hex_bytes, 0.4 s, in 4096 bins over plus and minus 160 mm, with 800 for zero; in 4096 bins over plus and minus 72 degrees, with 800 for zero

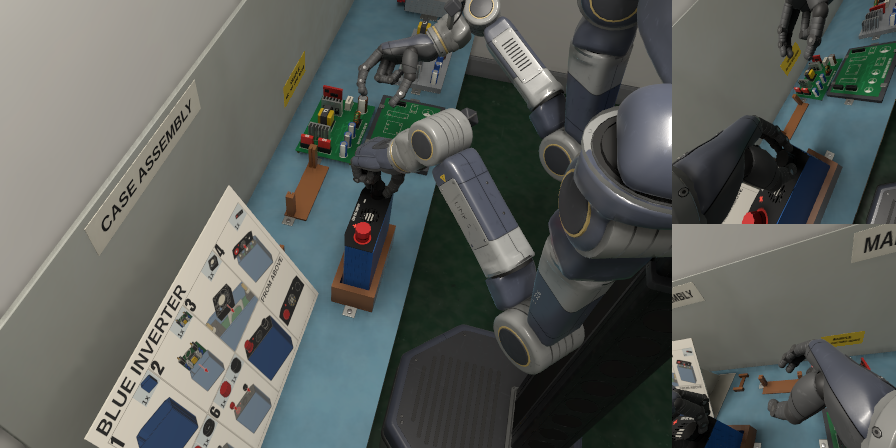R 96 697 862, -40 64 -65, -85 0 52, 50, tips 15 14 124, 24 79 125, 6 80 125, -10 40 66, -21 39 60. L 94 751 673, 0 100 -1, 64 -1 -76, 18, tips 16 -31 124, 24 -62 125, 6 -66 125, -9 -40 61, -20 -39 55. Base. Camera 950, 2 79 62, 100 -2 0

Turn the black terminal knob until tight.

8038008038008008007B28008008008008008008008008008008008008008008007F07FB80C7FF7F7CEBFA87FE7F27FA8018148007FD8197F77FA7FB7E07F87FF7E2800800800
